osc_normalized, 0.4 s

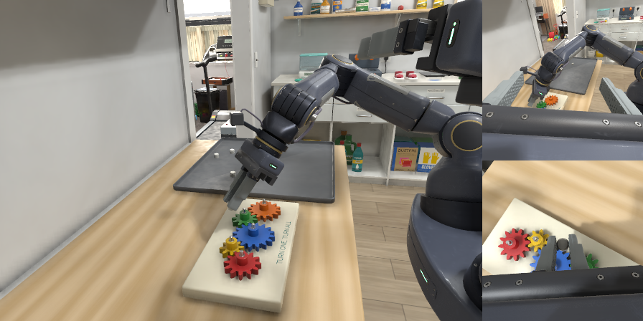R 554 75 109, 51 33 -80, 55 -84 0, 17. L 289 243 391, 38 -92 -13, -92 -35 -20, 110. Camera 389 637 424, 23 -90 -36, -97 -23 -4

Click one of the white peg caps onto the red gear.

[-0.261, 0.371, -0.067, -0.001, 0.001, 0.143, 1.00, 0.000, 0.002, 0.000, 0.000, 0.000, 0.000, -1.00]
